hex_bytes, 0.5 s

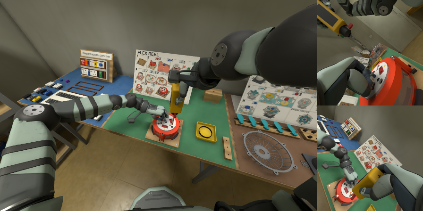R 58 232 260, -24 97 -1, -7 -1 100, 36, tips 13 18 104, 18 67 105, 4 66 105, -10 64 102. L 33 449 318, 50 86 -10, -84 51 19, 0, tips 18 -37 68, 14 -43 105, 5 -36 62, -9 -34 56. Base. Camera 521, 0 72 69, 100 0 0

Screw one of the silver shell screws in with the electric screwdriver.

99376F9E68097E879FBC08008008008008008008008008008008008008008067FD8077FF801FFF800800800800800800800800800800800800800800800
